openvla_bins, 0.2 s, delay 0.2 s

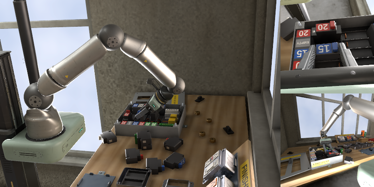R -1 92 1516, -70 57 43, 26 -37 89, 49. Camera 703, -7 -93 -36

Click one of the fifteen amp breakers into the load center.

128 128 128 127 128 128 148
